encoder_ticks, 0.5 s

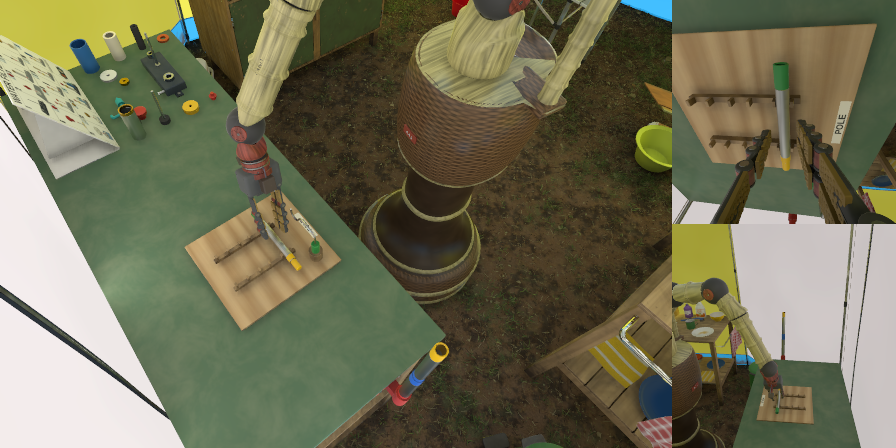R joints 2 45 25 83 -137 -33 39, 666 80 69, 6 37 -93, -98 -17 -13, 37. Torso joints 343. Base. Camera 798 630 1000, -26 -44 -86, -88 48 2
2073,2555,2327,2988,493,1673,2490,37,343,0,0,2048

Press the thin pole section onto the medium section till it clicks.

2061,2584,2339,2966,527,1693,2464,29,343,0,0,2048
